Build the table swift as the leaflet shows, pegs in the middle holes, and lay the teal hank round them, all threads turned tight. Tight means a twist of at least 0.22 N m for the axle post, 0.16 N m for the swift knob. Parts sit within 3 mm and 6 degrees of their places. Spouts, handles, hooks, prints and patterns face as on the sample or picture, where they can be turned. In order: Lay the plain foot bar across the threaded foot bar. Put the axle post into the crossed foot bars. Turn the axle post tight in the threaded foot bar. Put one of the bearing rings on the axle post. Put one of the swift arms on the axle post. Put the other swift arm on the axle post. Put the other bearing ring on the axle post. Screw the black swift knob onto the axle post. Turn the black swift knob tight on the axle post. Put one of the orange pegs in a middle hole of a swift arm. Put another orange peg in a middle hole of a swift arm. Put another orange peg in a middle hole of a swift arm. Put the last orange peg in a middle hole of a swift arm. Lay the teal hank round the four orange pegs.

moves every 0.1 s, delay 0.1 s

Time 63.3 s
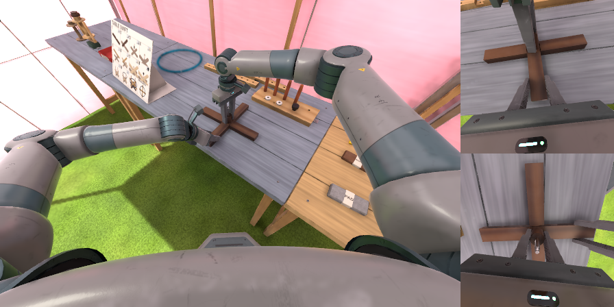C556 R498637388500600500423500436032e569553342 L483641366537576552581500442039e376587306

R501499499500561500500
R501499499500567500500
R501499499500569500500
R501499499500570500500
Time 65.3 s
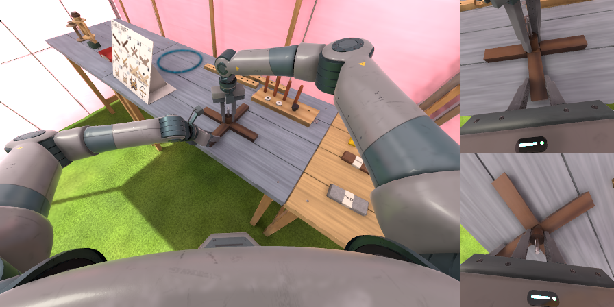C556 R499638388500600500600500500034e568549342 L483641366538576552581500441039e376587306

R501499499500572500500
R501499499500572500500
R501498498500572500500
R500498498500570500500
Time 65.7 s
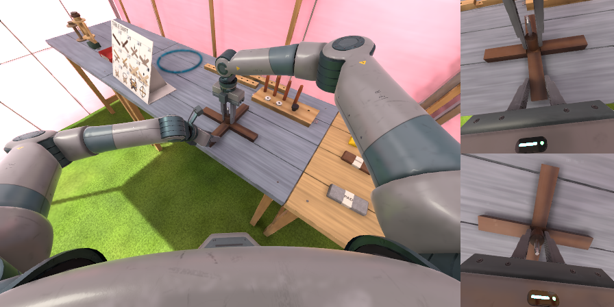C556 R499638388500600500577500436034e568548342 L483641366538576552581500441039e376587306

R500498499500560500500
R500499499500546500500
R500499499500529500500
hold
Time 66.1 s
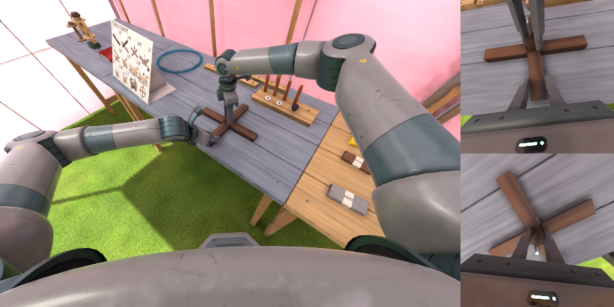C556 R499638388500600500522500403033e568547342 L483641366538576552581500441039e376587306

hold
hold
hold
hold
R501499499501501500523 L501499499500499500524
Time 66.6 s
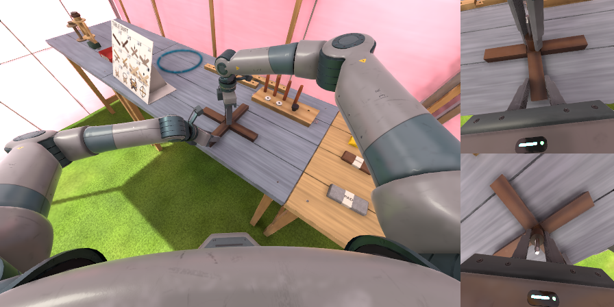C556 R499638388500600500517500402033e567547342 L483641366538577552581500442039e376587306

hold
R501499499
hold
hold
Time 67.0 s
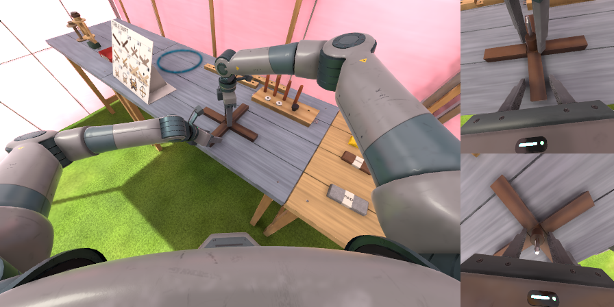C556 R499638388500600501516501401056e568547342 L483641366537577552582500442063e377587306

hold
R501499499500499501487 L501499499500500500460
L501499499500500500460
R501499499500496500500 L501499499500500500460
R500499499500490500500 L501499499500500500490
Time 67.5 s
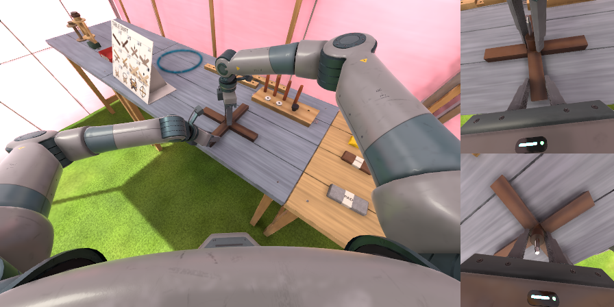C556 R499638388500600501517501402043e568547342 L483641366537577552582500442039e377587306

R500499499500471500500 L501499499500500500490
R500499499500452500500 L501499499500500500490
R501499499500437500500
R501499499500431500500
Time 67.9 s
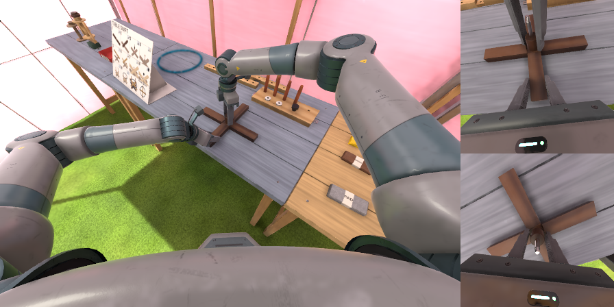C556 R499638388500600500549500413043e568548342 L483641366537577552582500442039e377587306

R501499499500428500500
R501499499501428500500
R500498499501427500500
R500499499501427500500
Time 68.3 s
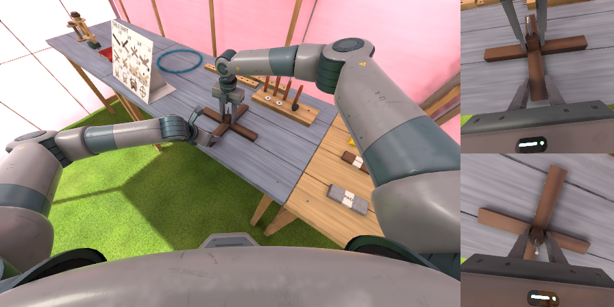C556 R499638388500600500597500474043e569549342 L483641366537577552582500442039e377587306

R500499499500427500500e497503500
R501499499500430500500
R501499499500441500500
R501499499500454500460
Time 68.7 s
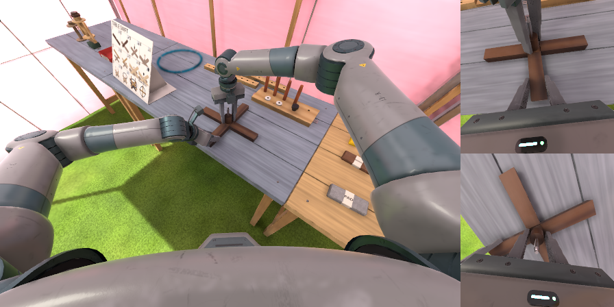C556 R499637388500600500586500551043e569550342 L483641366537577552582500442039e377587306

R501499499500472500460
R500499499500487500462
R501499500500499500500
R501499500500509500500 L500499499
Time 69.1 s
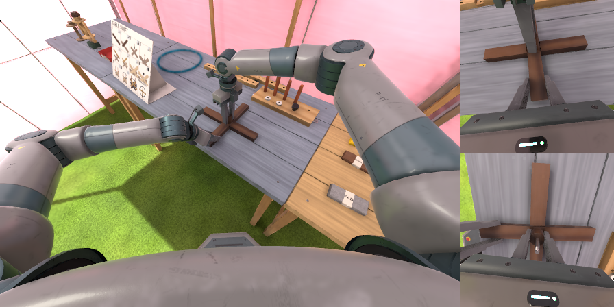C556 R498637388500600500566500575033e568550342 L483641366537577552582500442039e377587307

R501499500500529500500
R501499499500550500500
R501499499500565500500
R501499499500572500500
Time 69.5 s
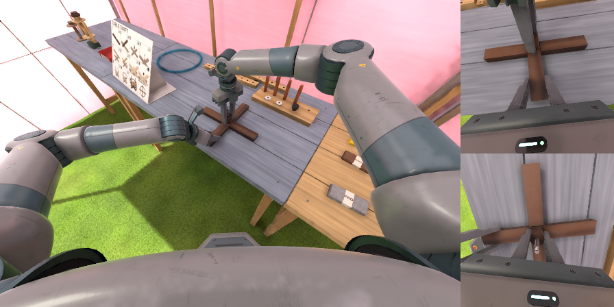C556 R498637388500600500587500550033e568550342 L483641366537577552581500442039e377587306

R501499499500574500500
R501499499500573500500e497496500
R501499499500562500500
R501499499500548500500
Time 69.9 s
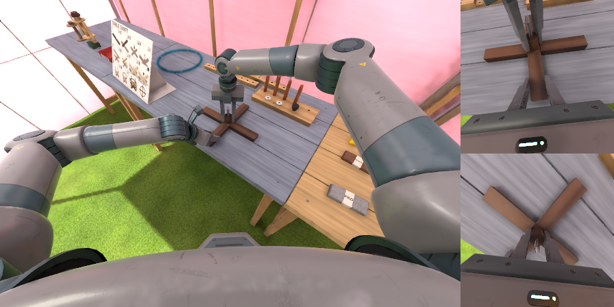C556 R499637388500600500596500473034e568548342 L483641366538577552581500442039e376587306

R501499499500530500500
hold
hold
hold
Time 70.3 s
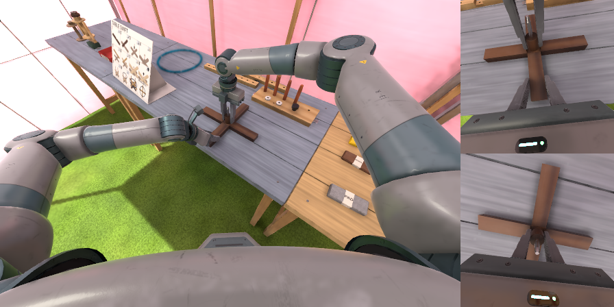C556 R499637388500600500583500444033e568548342 L483641366538577552581500442039e376587306

hold
hold
R500499499500501500523 L501499499500499500524
hold
hold
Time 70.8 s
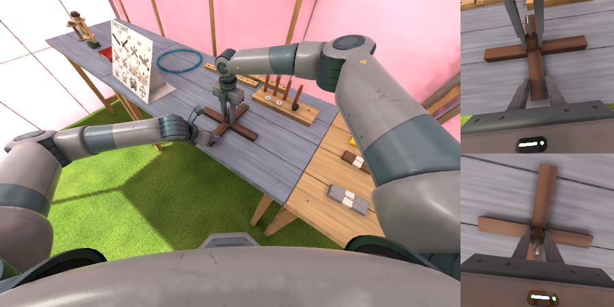C556 R499637388500600500582500442054e568548342 L483641366537577552581500442063e377587306

hold
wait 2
R501490499 L498490496
R501480499 L495480492
R501469499 L493466489e490479501
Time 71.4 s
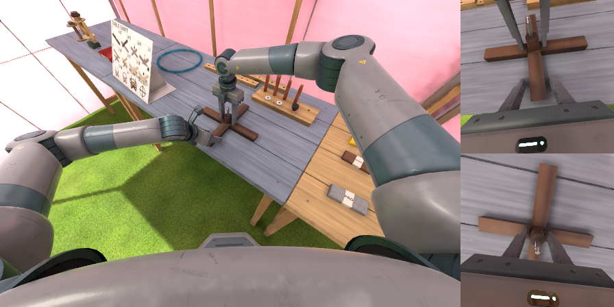C556 R499636388500600500581500442056e568546342 L483640365537577552582500442063e376586306

R501464498 L493456489
R501460498 L496446493
R501459499 L499440497
R501458499 L502440500e500463513
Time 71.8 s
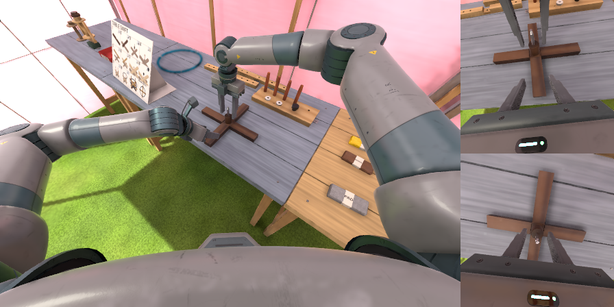C556 R499625388500600500581500442056e569540342 L480626363537576553582500442063e373577308

R501459499 L503445501e503464513
R501464499 L503456501
R500472499 L503467501
R501483499 L502481500
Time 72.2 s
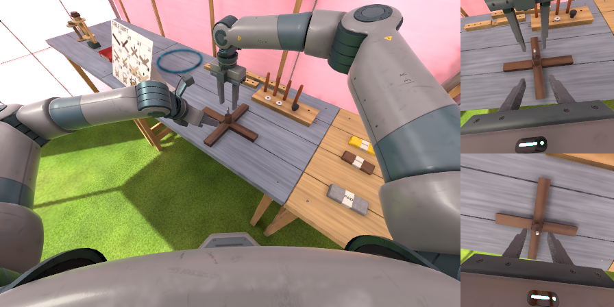C556 R499613388500600500581500442056e570533341 L481609363537576553582500442063e374567311

L501490500
R501497499
hold
hold
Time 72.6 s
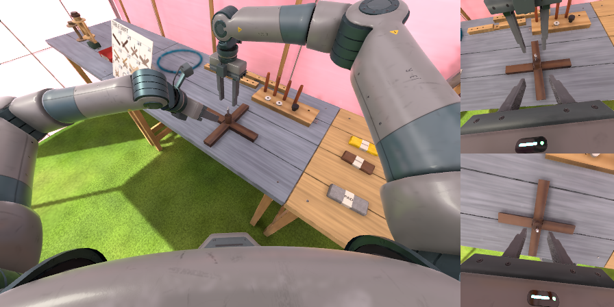C556 R499610388500600500581500442056e570532341 L481606363537577552582500442063e374566312

hold
B502503495
B505508485
B508515474
B512521464
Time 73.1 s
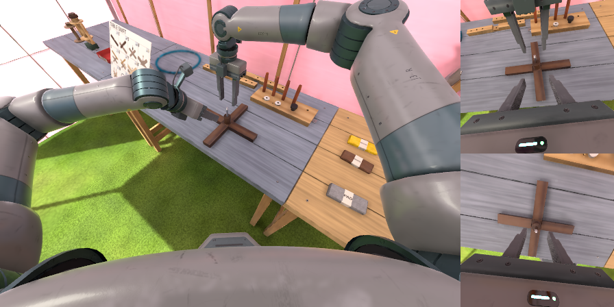C556 R499610388500600500581500442056e569532341 L481606364537577553582500442063e374566314

B515526454
B519530445
B521534438
B524537431
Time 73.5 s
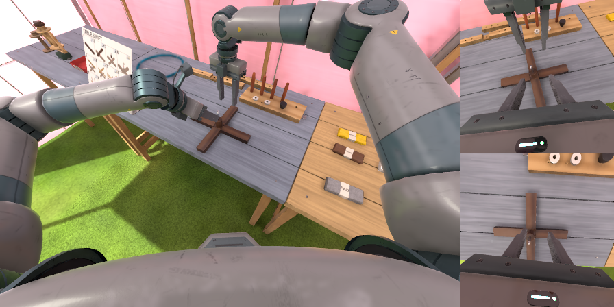C556 R499610388500600500581500442056e570532341 L481606364537577553582500442063e374566316

B525540426
B527542422
B528543420
B529544418
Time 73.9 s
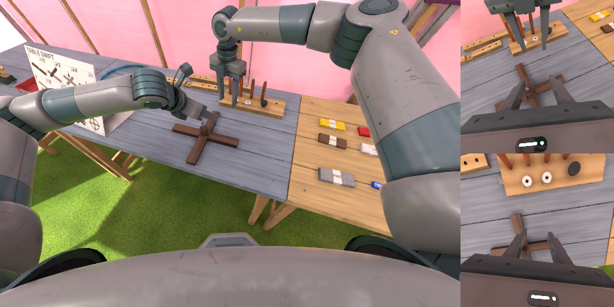C556 R499610388500600500581500442056e569532341 L481606364537577552582500442063e374566312

B528544419
B527542421
B526540425
B524538430
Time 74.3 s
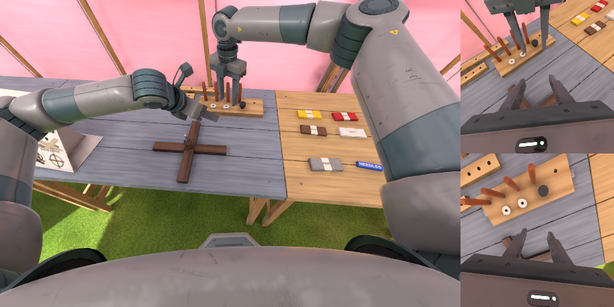C556 R499610388500600500581500442056e571532340 L481606364537577552582500442063e375566316

B522534437
B519530444
B516526453
B512521462
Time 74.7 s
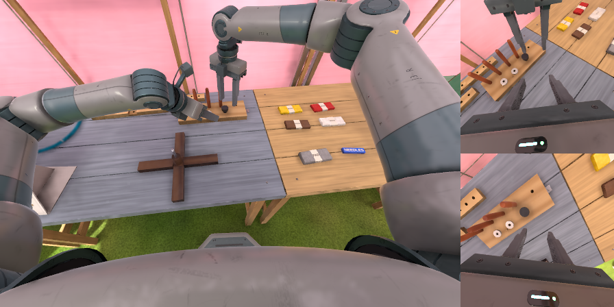C556 R499610388500600500581500442056e571532340 L481606363537577552582500442063e375566314

B509515472
B505509483
hold
hold
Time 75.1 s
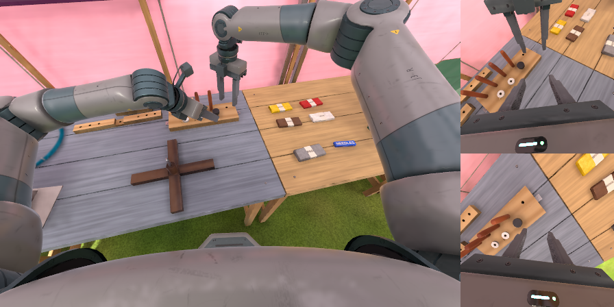C556 R499610388500600500581500442056e570532340 L481606363537577552582500442063e374565311

L500499499500499500494 B500500500
L494500501500496500500
L487502505500492500500
L477502508500486500500
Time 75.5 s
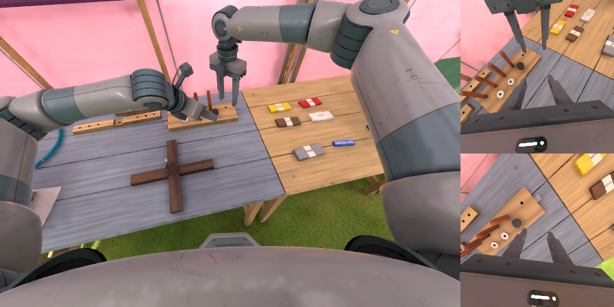C556 R499610388500600500581500442056e569532341 L480606364536577553583500444057e373566311

L470503510500481500500
L465503511501477500500
L462504512501476500500
L460504513501475500500e497504496
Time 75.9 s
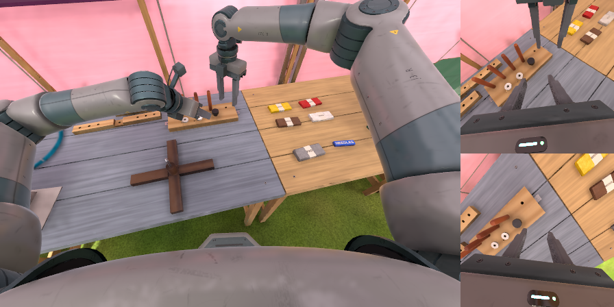C556 R499610388500600500581500442056e570532341 L471607367525576560593500462057e372568309

L459504513500474501500e497502498
L458504513500474501500e499501499
L459504512500474501500e500502500
L459505511500474500500
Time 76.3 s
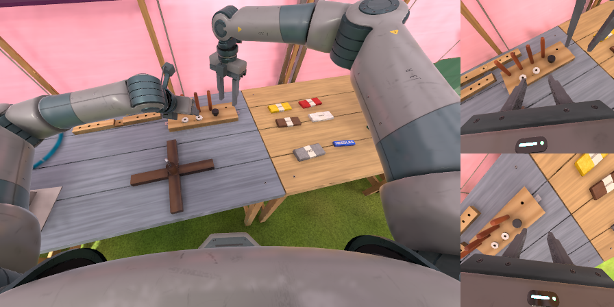C556 R499610388500600500581500442056e570532341 L457609372507576564599500490057e371568308

L459505511500474500500
L459504511501474501500
L459504510501475501500
L460504509501475501500
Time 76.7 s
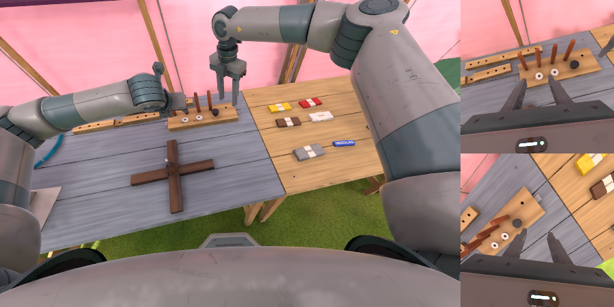C556 R499610388500600500581500442056e570532341 L445611375491576564599499515057e371569308

L460504509500475500500e503501502
L460504509500474500500e503491505
R500499499500499500492 L460503509500474501500e502480507
R496500499502497499500 L460503509500474501500e502474508
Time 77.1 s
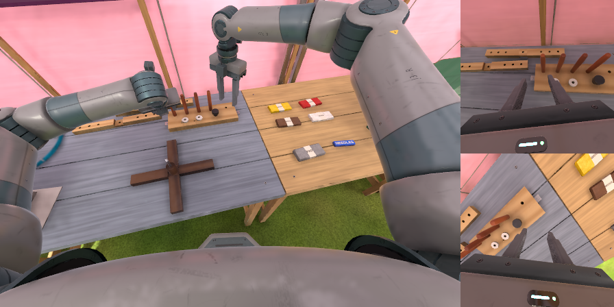C556 R499610388500600500581500442056e570532341 L430613379471576558589499545057e371568309

R490501499504493498500 L460503509500474501500e502471508
R481502499507488496500 L460504508500475500500e503475507
R474502500510484495500 L460504508501475500500e504477507
R469502500512481494500 L460504507501475501500e505480507
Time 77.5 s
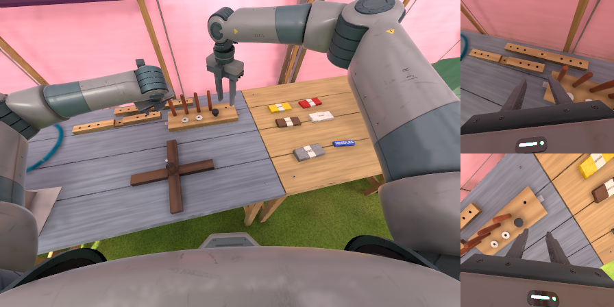C556 R495611388503600504586500449048e564532341 L417615382456576547573500569057e372560311

R466503501513480494500 L460503507500474501500e508488508
R466503501513479495500 L461503507500474501500e508486508
R465503501513479496500 L462503507500474500500e510490509
R464503501514478497500 L463504507500475500500e509493508
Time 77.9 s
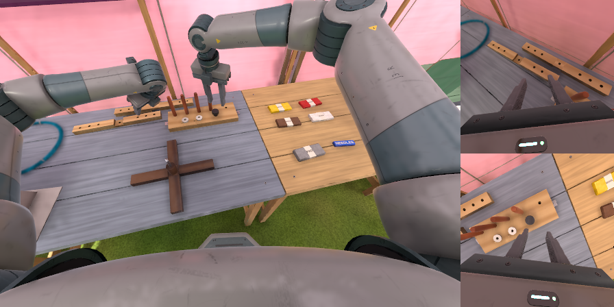C556 R484612389507598519595500469048e556530341 L404616385444576532550500587057e374555313

R464502501514479498500 L463503506500475500500e512494510
R464502500514479499500 L462504506500475501500e512494509
R463502500514479499500 L463503506501475501500e515496512
R462502500515478500500 L464504506501475501500
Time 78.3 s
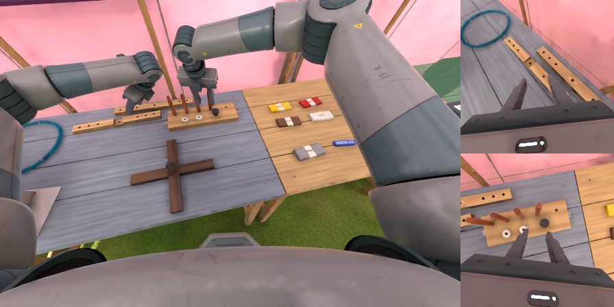C556 R472613389503593535600500493048e549529340 L391618387437576515523501597057e377553316

R461503500515478501500 L464505506501475501500
R461501501515478502500 L465507506501475500500
R461502500514479503500 L468510505500475500500
R462504499514479504500 L473514503500477500500
